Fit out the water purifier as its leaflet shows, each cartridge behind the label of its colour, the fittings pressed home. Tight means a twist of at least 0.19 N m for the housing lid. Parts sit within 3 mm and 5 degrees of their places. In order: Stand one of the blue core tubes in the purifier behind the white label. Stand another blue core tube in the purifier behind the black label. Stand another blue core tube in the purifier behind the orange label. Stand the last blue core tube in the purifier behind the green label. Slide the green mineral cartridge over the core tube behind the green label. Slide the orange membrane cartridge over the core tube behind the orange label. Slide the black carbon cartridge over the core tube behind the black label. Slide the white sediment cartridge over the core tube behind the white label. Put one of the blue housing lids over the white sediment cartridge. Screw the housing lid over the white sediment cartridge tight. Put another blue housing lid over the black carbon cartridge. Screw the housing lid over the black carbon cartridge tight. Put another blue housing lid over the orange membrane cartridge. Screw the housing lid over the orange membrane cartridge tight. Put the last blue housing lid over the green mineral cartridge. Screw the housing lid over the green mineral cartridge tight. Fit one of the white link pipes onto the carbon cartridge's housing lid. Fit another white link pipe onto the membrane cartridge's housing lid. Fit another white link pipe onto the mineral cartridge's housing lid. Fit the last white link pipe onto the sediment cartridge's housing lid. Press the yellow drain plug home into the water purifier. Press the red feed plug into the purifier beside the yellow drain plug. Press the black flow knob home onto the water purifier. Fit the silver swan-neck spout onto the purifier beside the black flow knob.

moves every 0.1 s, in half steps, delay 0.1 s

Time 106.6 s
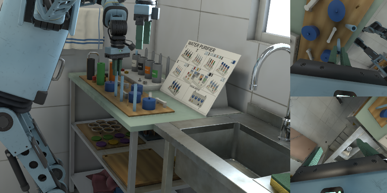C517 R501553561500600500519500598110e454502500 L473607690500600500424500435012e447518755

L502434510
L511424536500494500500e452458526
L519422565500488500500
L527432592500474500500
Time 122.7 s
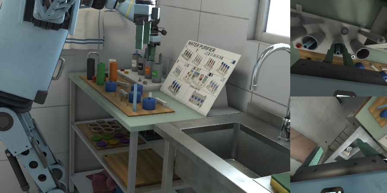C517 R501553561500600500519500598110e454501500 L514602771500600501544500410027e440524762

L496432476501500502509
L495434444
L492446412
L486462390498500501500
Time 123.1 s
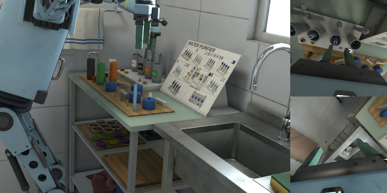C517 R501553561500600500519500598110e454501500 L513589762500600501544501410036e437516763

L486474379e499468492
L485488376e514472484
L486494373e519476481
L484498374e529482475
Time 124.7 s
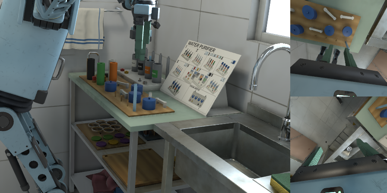C517 R501553561500600500519500598110e454501500 L498585654499600500543501410036e467503717

L491554429
L497554461
L499546485
L499530498
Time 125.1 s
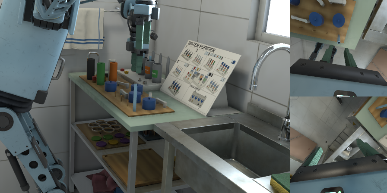C517 R501553561500600500519500598110e454501500 L496596641499600500543500410036e472509707

L500516500
hold
L500502500
hold
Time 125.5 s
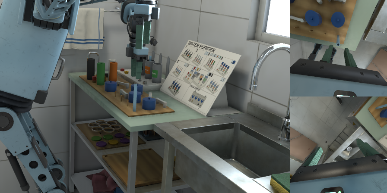C517 R501553561500600500519500598110e454501500 L496599641500600500543500410036e472510707

hold
hold
L501514502
L501528504
L501540504
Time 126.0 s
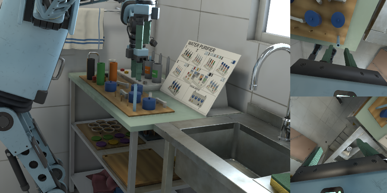C517 R501553561500600500519500598110e454501500 L496602642500600500543500410036e473512707

L501546504
L501540502
L500526500
L500516500
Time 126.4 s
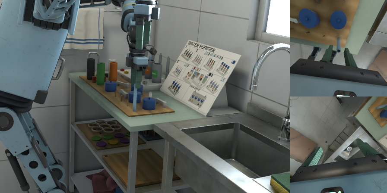C517 R501553561500600500519500598110e454501500 L496610642500600500543500410036e474517706

L500510500500498500500
L500506500
hold
hold
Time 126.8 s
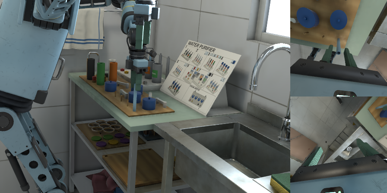C517 R501553561500600500519500598110e454501500 L496612642500600500544500410036e474518706

L500498500500500500464
hold
hold
hold
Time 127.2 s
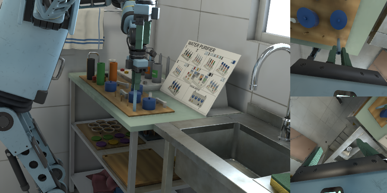C517 R501553561500600500519500598110e454501500 L496612642500600500544500410013e474518706

hold
hold
L500484500e497482499
L500464500
L501448502
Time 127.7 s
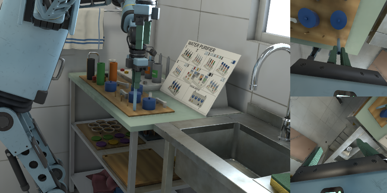C517 R501553561500600500519500598110e454501500 L496608642500600500544500410012e474515706

L501436508
L505428532
L513424559
L520434586
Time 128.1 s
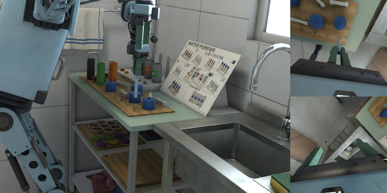C517 R501553561500600500519500598110e454502500 L498593649500600500544500410012e470506714

L523446606
L525458616
L524466621
L524472621502500499500e454494572
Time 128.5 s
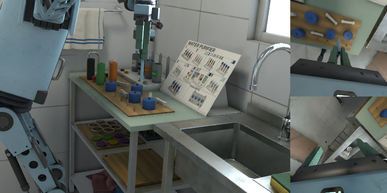C517 R501553561500600500519500598110e454502500 L504583673500600499544500410012e461503733

L526476620e452496566
L527476622e453500559
L527476622
L527478622
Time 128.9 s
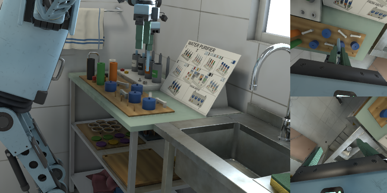C517 R501553561500600500519500598110e454502500 L510577700500600500544500410012e451503747

L527476622
L527476622
L527476622
L527480622e485510516
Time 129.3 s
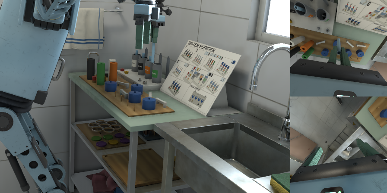C517 R501553561500600500519500598110e454502500 L516572726500600500544500410012e445506754

L526488618e496510508
L522500603e503514503
L518512581
L511528549
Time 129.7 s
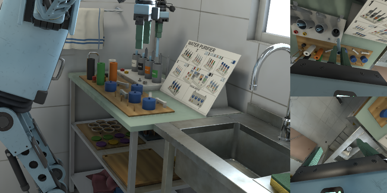C517 R501553561500600500519500598110e454502500 L522572749499600500544500410012e445510755

L507534521
L502528506
L500516500
hold
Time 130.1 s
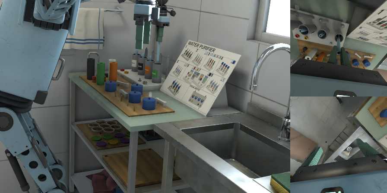C517 R501553561500600500519500598110e454502500 L523577751500600500544500410012e446513756

hold
L500502500
hold
hold
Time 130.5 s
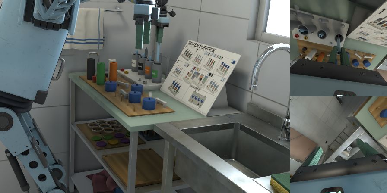C517 R501553561500600500519500598110e454502500 L522578751500600500544500410012e446513756

hold
L502514499
L504530499
L504540499
L504538499
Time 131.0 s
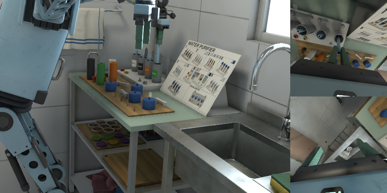C517 R501553561500600500519500598110e454502500 L523582751500600500544500410012e447515755

L501532497
L501522497
L500516500
L500510500
